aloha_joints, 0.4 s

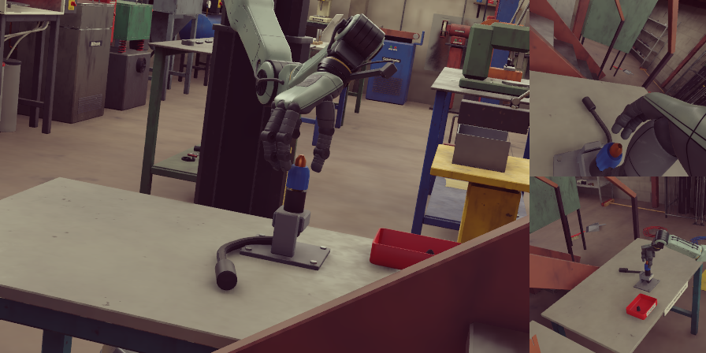R joints -45 52 68 -38 -101 67, 684 429 167, 11 8 -99, 83 -56 5, 58, tips 18 18 149, 31 94 150, 8 96 150, -13 50 75. Torso joints 559. Camera 2092 900 458, -91 -35 -21, -38 92 13
[-0.783, 0.900, 1.189, -0.665, -1.756, 1.177, 0.50, 0.018, 0.018, 0.149, 0.031, 0.094, 0.150, 0.008, 0.096, 0.150, -0.013, 0.050, 0.075, 0.559]

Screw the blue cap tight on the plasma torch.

[-0.807, 0.802, 1.428, -0.727, -1.728, 1.334, 0.53, 0.019, 0.016, 0.149, 0.031, 0.096, 0.150, 0.008, 0.096, 0.150, -0.013, 0.049, 0.079, 0.559]
